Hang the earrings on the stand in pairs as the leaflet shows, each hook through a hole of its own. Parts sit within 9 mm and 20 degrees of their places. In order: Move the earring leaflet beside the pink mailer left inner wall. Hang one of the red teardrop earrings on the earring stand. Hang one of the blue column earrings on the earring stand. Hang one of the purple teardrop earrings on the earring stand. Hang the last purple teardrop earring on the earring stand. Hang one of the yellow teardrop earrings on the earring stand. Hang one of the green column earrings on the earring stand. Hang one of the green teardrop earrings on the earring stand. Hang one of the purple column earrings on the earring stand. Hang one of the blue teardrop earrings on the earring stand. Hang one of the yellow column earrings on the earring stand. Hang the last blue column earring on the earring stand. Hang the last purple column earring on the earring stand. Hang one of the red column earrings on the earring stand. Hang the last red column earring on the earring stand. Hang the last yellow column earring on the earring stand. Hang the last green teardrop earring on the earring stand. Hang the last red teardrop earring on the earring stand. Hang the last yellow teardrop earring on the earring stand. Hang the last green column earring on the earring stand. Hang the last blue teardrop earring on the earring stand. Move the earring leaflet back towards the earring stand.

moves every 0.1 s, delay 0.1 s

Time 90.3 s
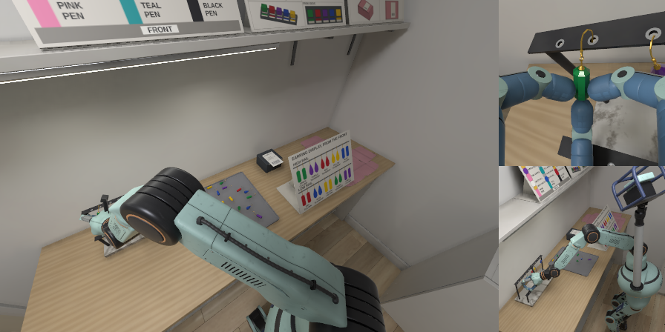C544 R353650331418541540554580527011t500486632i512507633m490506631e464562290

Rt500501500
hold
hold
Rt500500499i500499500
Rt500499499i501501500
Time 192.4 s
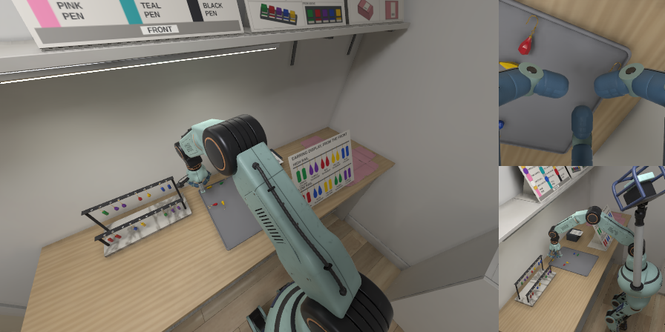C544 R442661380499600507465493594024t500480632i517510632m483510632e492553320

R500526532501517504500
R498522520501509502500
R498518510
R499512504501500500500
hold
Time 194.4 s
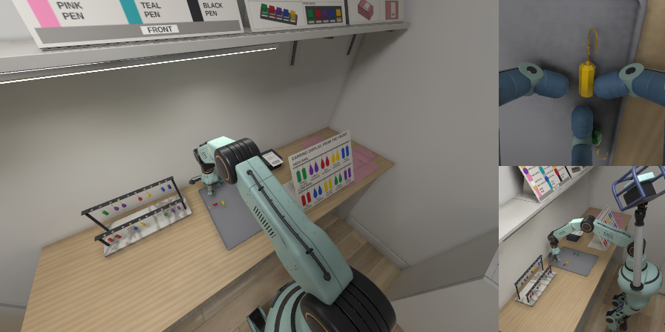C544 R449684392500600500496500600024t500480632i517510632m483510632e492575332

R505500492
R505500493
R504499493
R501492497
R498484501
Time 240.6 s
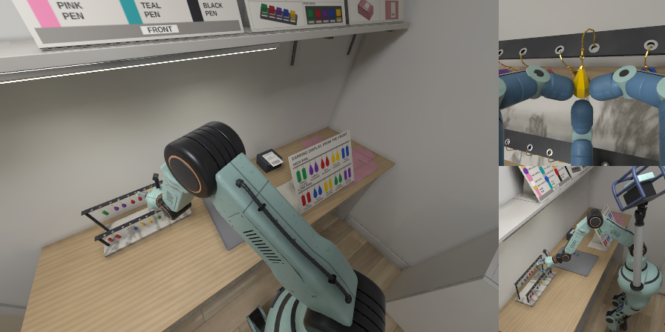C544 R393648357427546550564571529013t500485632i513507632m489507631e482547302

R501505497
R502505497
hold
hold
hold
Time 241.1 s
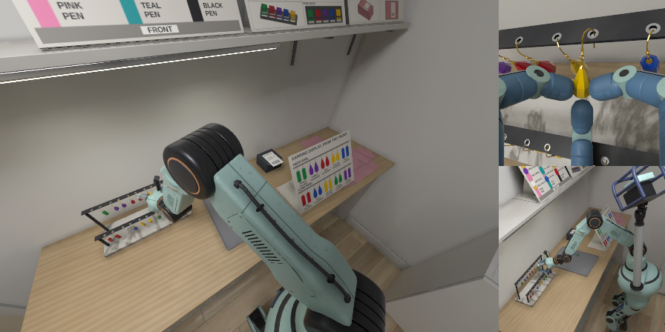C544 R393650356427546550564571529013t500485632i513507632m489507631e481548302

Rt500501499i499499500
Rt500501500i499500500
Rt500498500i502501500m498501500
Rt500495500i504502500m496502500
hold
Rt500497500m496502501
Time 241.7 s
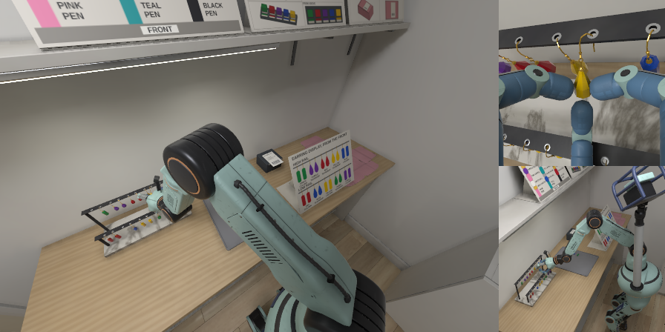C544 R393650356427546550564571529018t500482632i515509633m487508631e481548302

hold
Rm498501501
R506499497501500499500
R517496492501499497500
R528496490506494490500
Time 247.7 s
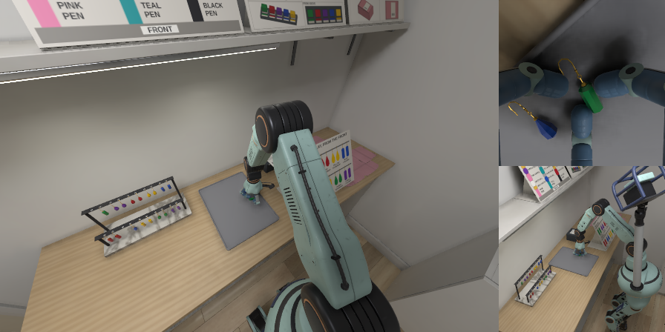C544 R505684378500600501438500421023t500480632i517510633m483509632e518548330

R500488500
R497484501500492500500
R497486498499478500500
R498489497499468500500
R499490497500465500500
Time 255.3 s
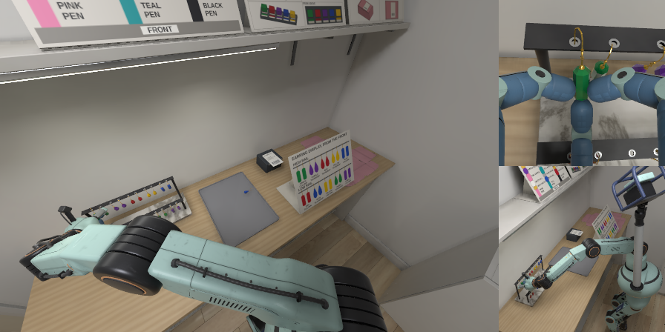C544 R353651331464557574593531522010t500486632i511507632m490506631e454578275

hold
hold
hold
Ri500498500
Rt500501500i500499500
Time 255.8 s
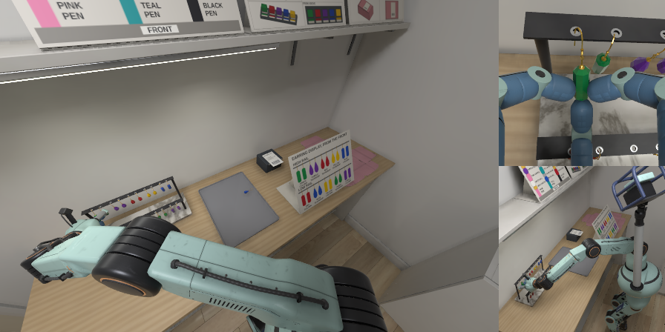C544 R353652330464557574593531522010t500486632i511507632m490506631e454578275

Rt500499500i500501500
Rt500497500i502501500m498501500
Rt500495500i504502500m496503500
Ri505502500m494503501
Ri504502500m495503501
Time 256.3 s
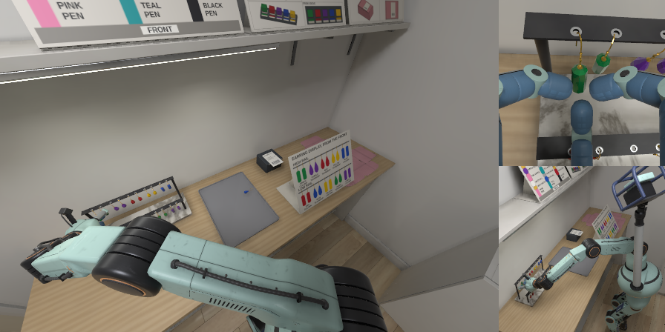C544 R353651330464557574593531522016t500482632i514508632m488507631e454578275

Rt500499500m496502501
hold
R507498497499500498500
R517494493498499496500
R532493497496501494500
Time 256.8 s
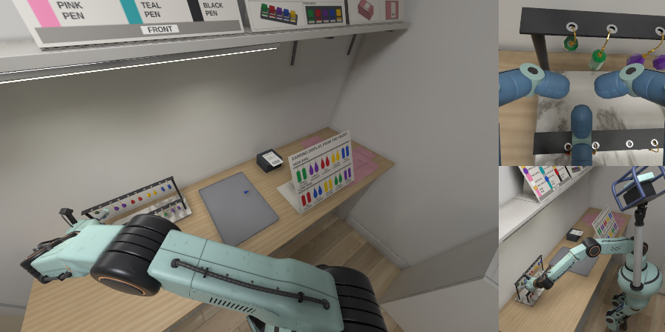C544 R356651329465559573593529522023t500481632i517510632m483510632e455576275

R548496506493505492500
R557501515490509492500
R561504521488513493500
R561507524486516495500
R561508527485518497500
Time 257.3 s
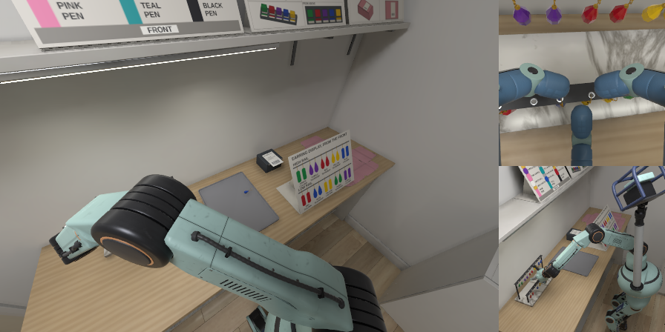C544 R384651335482573566598520504023t500481632i517510632m483510632e464557280

R561508529485521499500
R560509529484523501500
R559510529484524502500
R560509531485526503500
R560509531485527504500
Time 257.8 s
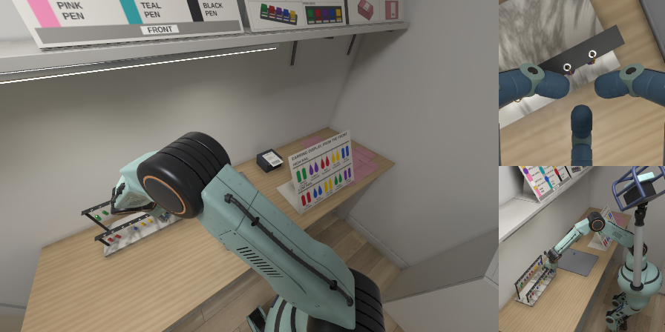C544 R417656350503589545590517460023t500481632i517510632m483510632e477546293

R559510530486527505500
R558509530488528506500
R560510530488529507500
R559510530490529507500
R559510530491528507500
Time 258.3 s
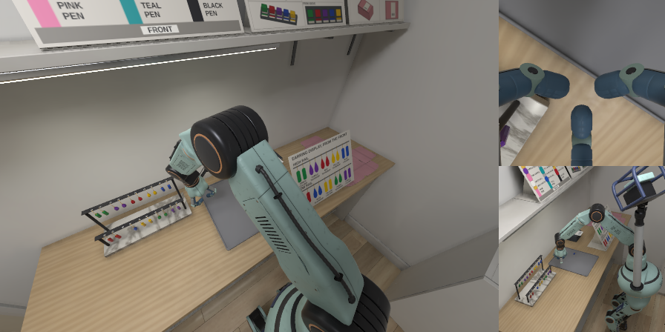C544 R450662366509598518554511417023t500481632i517510632m483510632e491543308

R558510529493527507500
R559512528494527506500
R556513527495525505500
R554514527496522504500
R545515522498517503500
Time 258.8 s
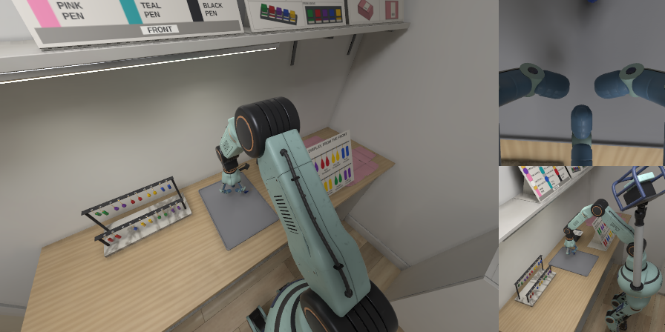C544 R485669383501600502502502400023t500481632i517510632m483510632e511545325

R533515516499512501500
R522514511499507500500
R513513506499504499500
R506509503
R502504501
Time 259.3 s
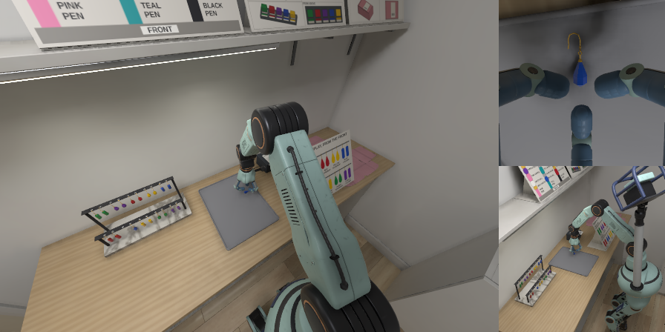C544 R496676388500600500489500401023t500481632i517510632m483510632e515550331

hold
hold
hold
R492506498
R486512496
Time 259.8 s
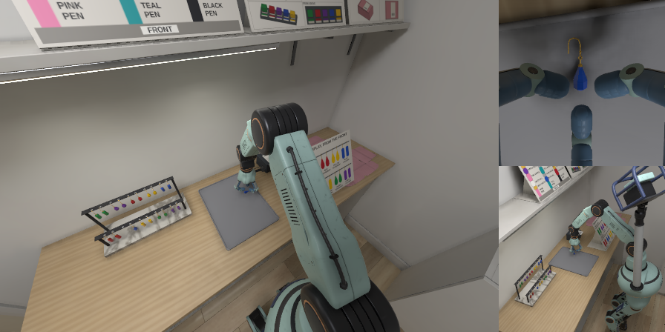C544 R495678388500600500489500401023t500481632i517510632m483510632e514551331

R489515497
R496515499
R500511500
R500506501
R498500505
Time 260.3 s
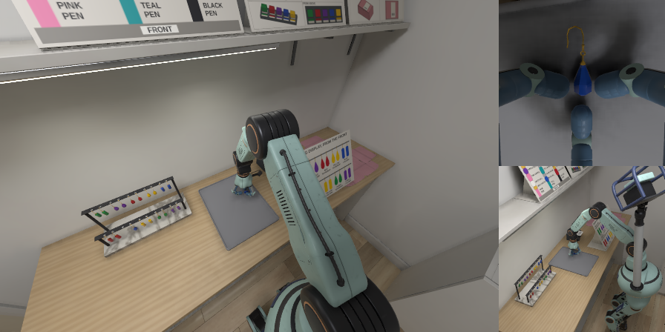C544 R493684387500600500489500401023t500481632i517510632m483510632e512555333

R497496508
R498497505
R499499502
hold
hold
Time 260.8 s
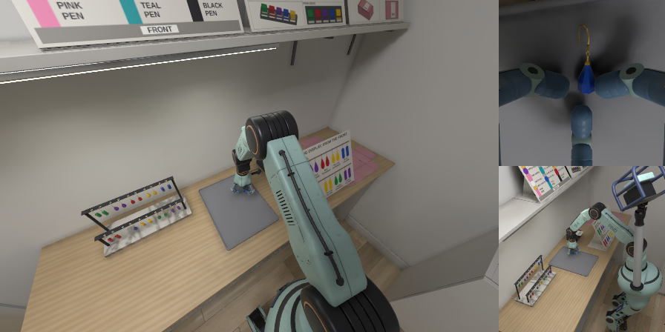C544 R492683389500600500489500401023t500481632i517510632m483510632e512556333

hold
hold
hold
R501502498t500505500i496498500m504498500
R502504497
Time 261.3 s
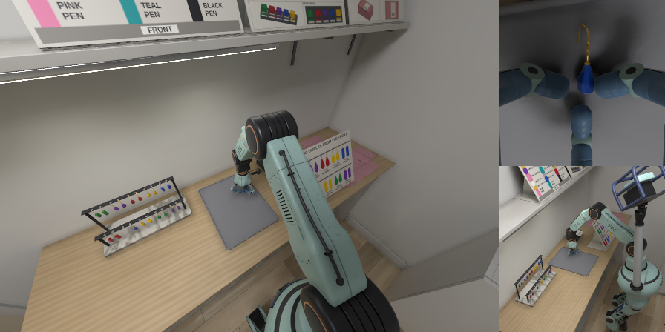C544 R492683389500600500489500401022t500481632i516510632m484509632e512556333

Ri496497500
Rt500501500i498499499m501499499
Rt500501499i498499498m502499499
Ri497498498
Rt500502499i498498499
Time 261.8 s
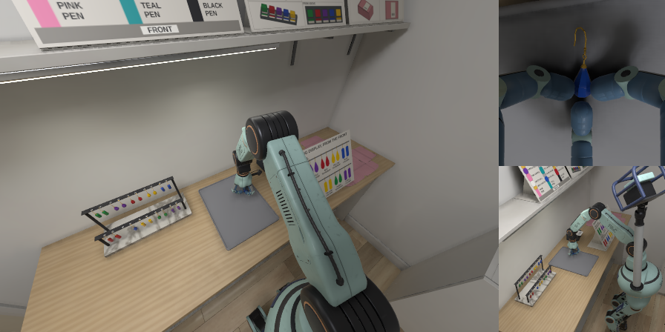C544 R492684389500600500489500401014t500485632i513509632m487507632e512556333

hold
hold
R495490496500499500500
R488479489501496500500
R475475478502489498500
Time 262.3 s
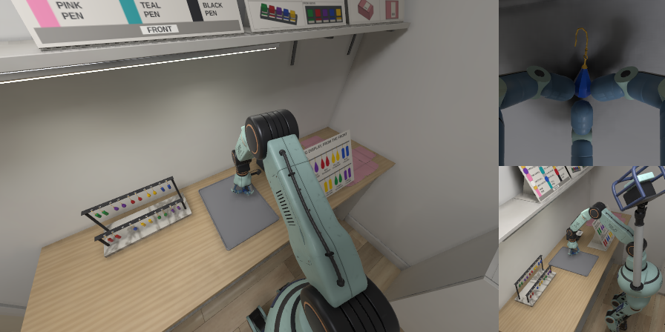C544 R490680386500600501491501400014t500485632i513509632m488507631e511552331

R463477469501481494500
R454481463501474491500
R450485460503471489500
R449488459504469487500
R450491459505467486500
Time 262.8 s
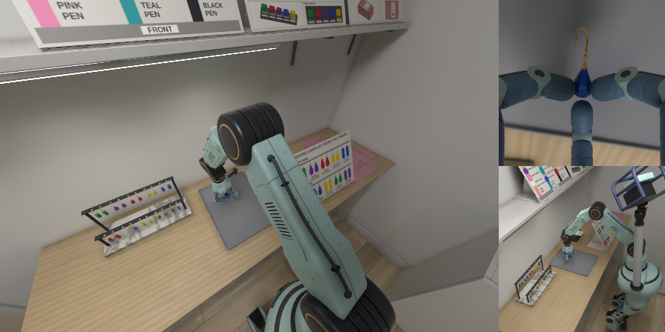C544 R465670367516598510539503408013t500485632i513509632m488507631e496545315

R450493461508466486500
R450494462510466486500
R450495462512467486500
R449496463514468486500
R448497463517468487500
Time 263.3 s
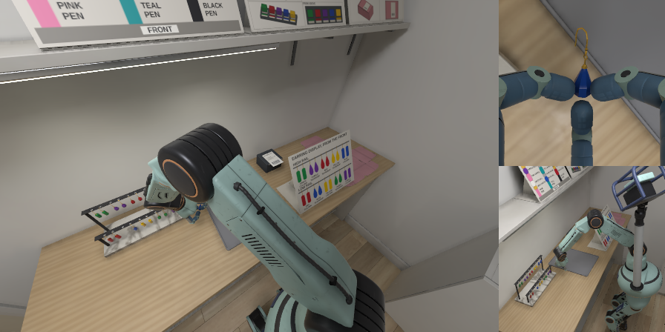C544 R441666348526588539584500445013t500485632i513509632m488507631e481546300

R446497463519469488500i499497499
R445498464520471491500
R445498465520473494500
R445499468520476497500
R443501471519479501500
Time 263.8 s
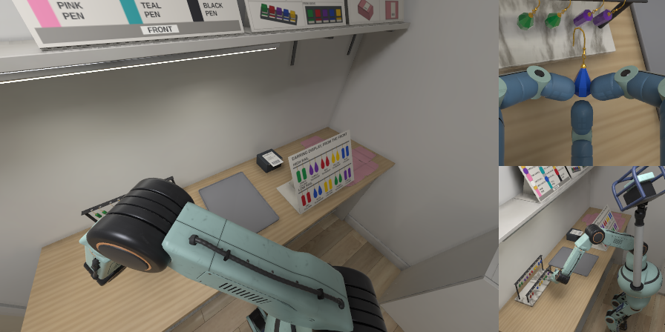C544 R410664329507563577600493496014t500485632i514508633m488507631e464557279

R443503476517484504500
R447504483514488507500
R456506494510493508500
R468507503506497507500
R480507510503500506500
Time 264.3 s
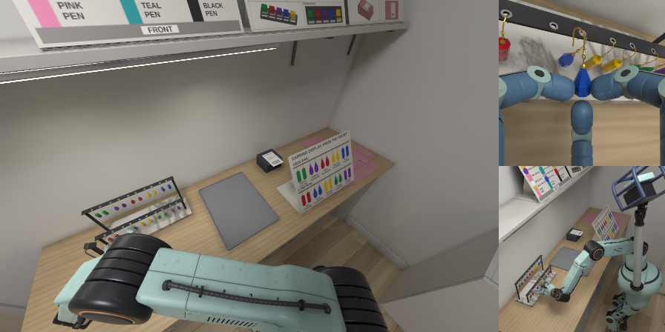C544 R382665320484540590598500518014t500485632i514508633m488507631e453576266

R488506512501501505500
R495504509500501503500
hold
hold
R500500500
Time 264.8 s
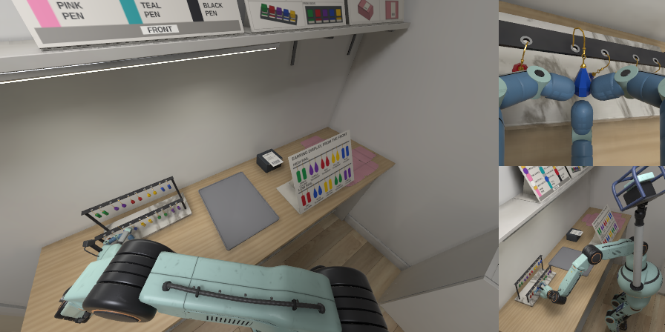C544 R377667323483537591599505517014t500485632i514508633m488507631e452584267

hold
R501502502
R502503503
R501504503
R500504503
R500503504
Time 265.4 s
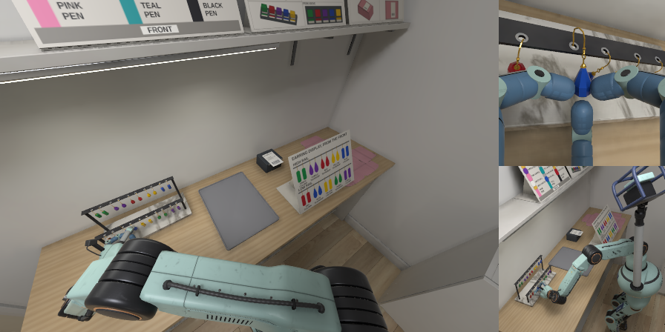C544 R377669325483538591598505517014t500485632i514508633m488507631e451585268

R500502503
hold
hold
hold
hold
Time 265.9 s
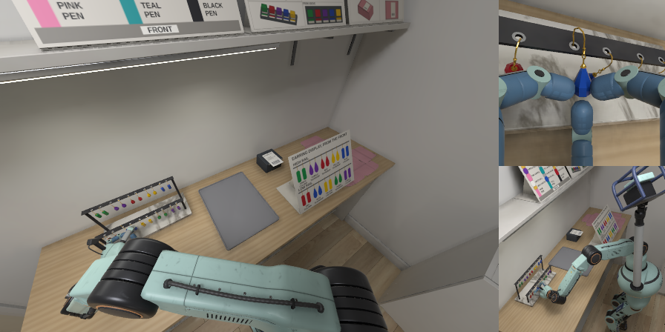C544 R377670325483538591598505517014t500485632i514508633m488507631e451586268

R501502500
R502504500
R503505499
R502505499
hold
hold
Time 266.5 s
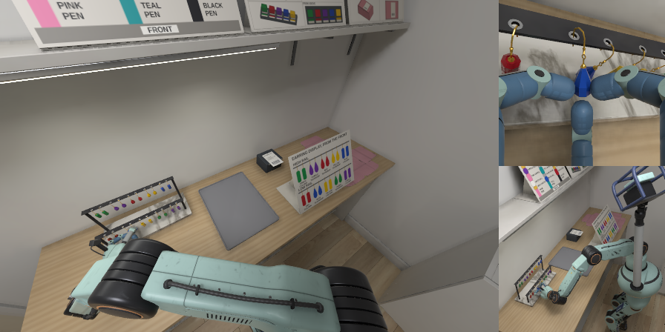C544 R378672325483538591598505517014t500485632i514508633m488507631e451587268

hold
Rt500501500i499498499
Rt500499500i499500500
Rt500498500i502501500m498501500
Rt500496500i504502500m496502500
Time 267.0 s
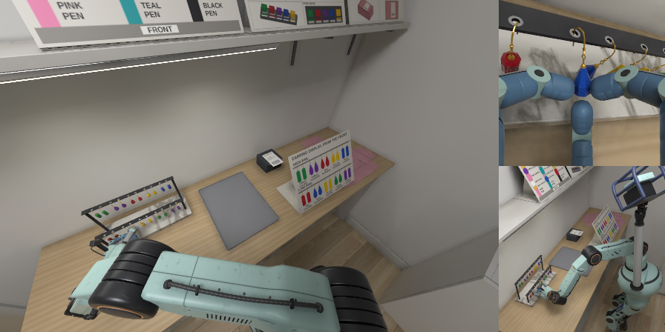C544 R378672325483538591598505517014t500484633i513508633m488507631e451587268

Ri504502500
Rt500497500m497502501
Rm498501501
Rm498501501
R501498495
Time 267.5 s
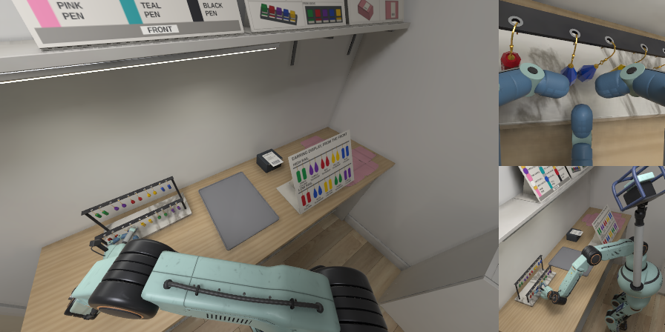C544 R378672325483538591598505517023t500480633i517510633m484509632e451587268

R503496487
R506493479
R507491474
R506493479
R503497489
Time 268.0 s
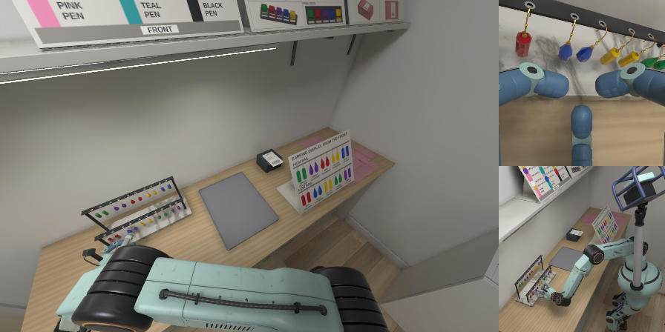C544 R381668316482537591598505517024t500480632i517510633m483510632e452582264

hold
hold
hold
hold
hold
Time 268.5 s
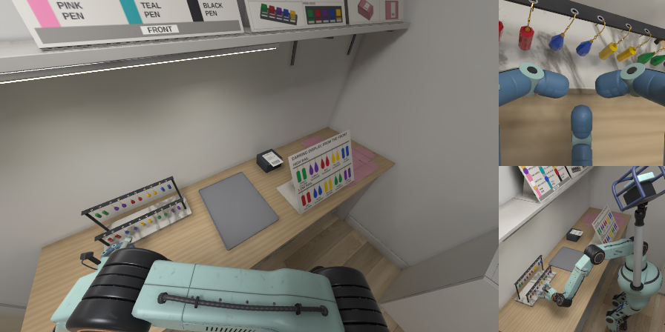C544 R381668314483538591599505517024t500480633i517510633m483510632e452581262

R499496500t500489500i509505500m491506501
R498493501500500501500t500485506i519511512m480512513
R498491501500500502500t500472514i527515514m473516514
R497490501500500502500t500465512i527515510m473515510
R497489501501500503500i521512504m479512504
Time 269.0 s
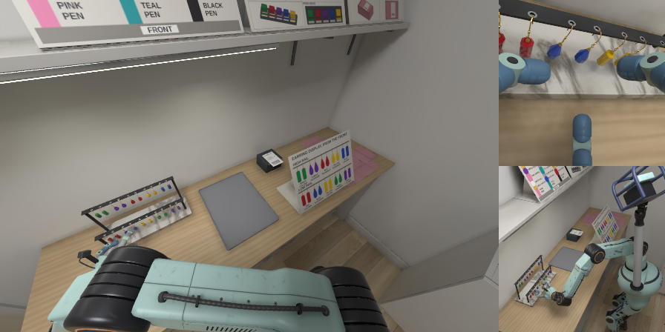C544 R380665314482537591598507517071t500459643i538522645m462522645e452579263

R497488501501500504500t500485502
R496486502502499506500
R495484502502499508500t500499500
R496483502502499511500
R496482503502498513500
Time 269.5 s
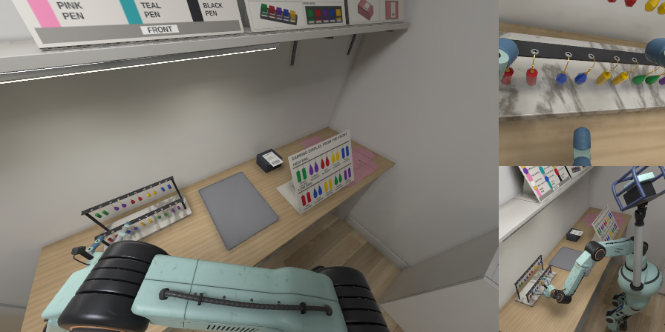C544 R378657315477533592597517518110t500437647i554531647m446532647e453575263

R495482503502498514500
R495484503502498514500
R496485503501499512500
R497487503500499511500
R497488502500499509500
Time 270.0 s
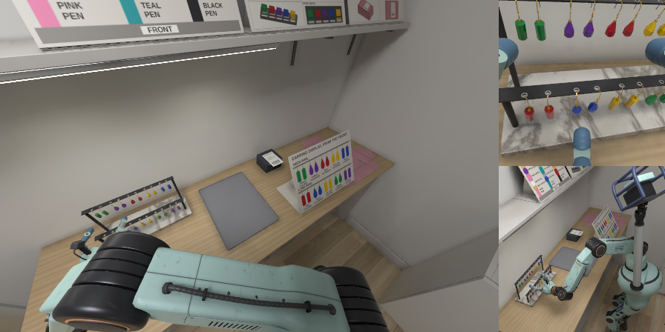C544 R375648317468523592589540521110t500437647i554531647m445532647e455570264

R497489502500499507500
R497491502500500506500
R498492502500500504500
R498493501500500502500
R498493501500500502500
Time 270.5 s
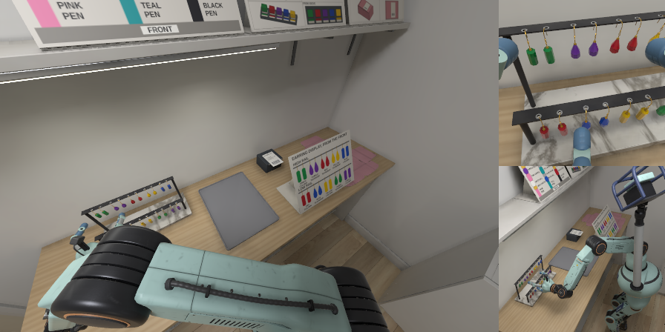C544 R374642318464520591584550522110t500437647i554531647m445532647e456567265

R498494501
R498495501501500501500
R498495501
R499496501500500501500
hold
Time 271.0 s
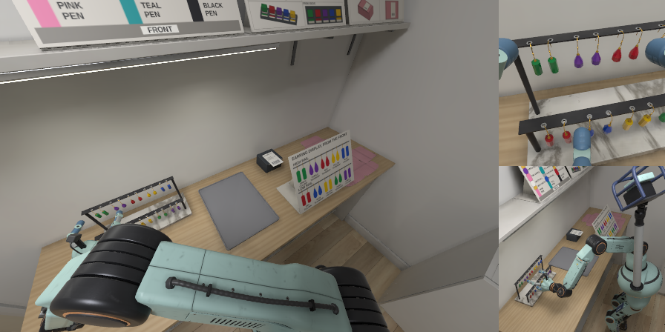C544 R373639318464518591583552522110t500437647i554531647m445532647e457566265

hold
hold
R490498507499501502500
R480496516496500502500
R473495524489493494500
R471493528484485486500
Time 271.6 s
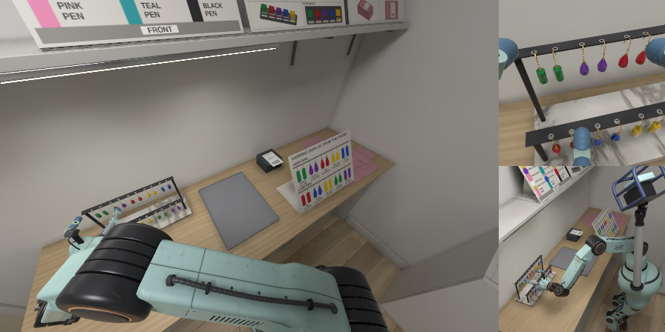C544 R367638323463523590582553520110t500437647i554531647m445532647e457566269

R475492526486484487500
R479496522492487492500
R484501517496492497500
R490502513499498500500
R495501506
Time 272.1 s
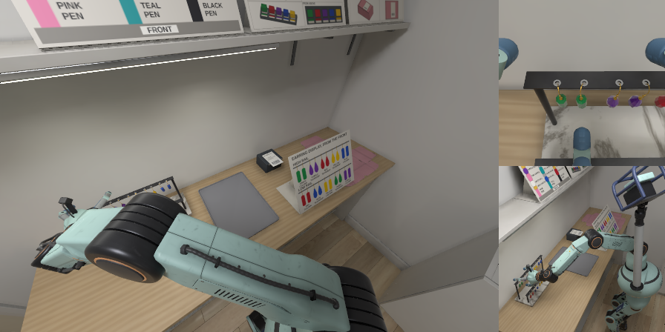C544 R355637334451543576585544529110t500437647i554531647m445532647e460564277

R499501502500500501500
hold
hold
R499499501
R497499504
